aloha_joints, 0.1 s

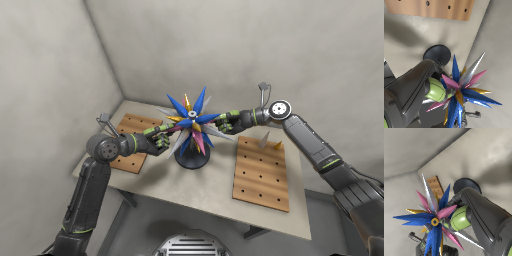R joints 34 35 -37 84 101 -63 85, 502 -70 946, -14 98 10, 40 15 -91, 12, tips 15 26 124, 16 62 125, 7 45 62, -11 43 56, -22 42 51. L joints 3 15 -9 122 47 -73 139, 457 69 950, 52 -85 4, -16 -5 99, 10, tips 17 -30 124, 15 -64 125, 7 -45 62, -10 -43 56, -22 -42 51. Torso joints 455. Base. Head 0 52. Camera 98 -1 1417, 61 0 -79, 0 -100 0
[0.052, 0.259, -0.159, 2.129, 0.814, -1.269, 2.425, 0.10, 0.017, -0.030, 0.124, 0.015, -0.064, 0.125, 0.007, -0.045, 0.062, -0.010, -0.043, 0.056, -0.022, -0.042, 0.051, 0.592, 0.612, -0.638, 1.474, 1.767, -1.106, 1.480, 0.13, 0.015, 0.026, 0.124, 0.016, 0.062, 0.125, 0.007, 0.045, 0.062, -0.011, 0.043, 0.056, -0.022, 0.042, 0.051, 0.455, 0.000, 0.000, 0.000, 0.000, 0.907]

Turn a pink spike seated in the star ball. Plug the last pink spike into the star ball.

[-0.003, 0.222, -0.171, 2.191, 0.707, -1.254, 2.492, 0.00, 0.019, -0.061, 0.111, 0.021, -0.035, 0.112, 0.007, -0.045, 0.063, -0.010, -0.043, 0.056, -0.022, -0.042, 0.052, 0.654, 0.569, -0.649, 1.365, 1.801, -1.194, 1.390, 0.00, 0.018, 0.058, 0.112, 0.020, 0.035, 0.113, 0.007, 0.045, 0.062, -0.011, 0.043, 0.056, -0.021, 0.041, 0.051, 0.455, 0.000, 0.000, 0.000, 0.000, 0.909]
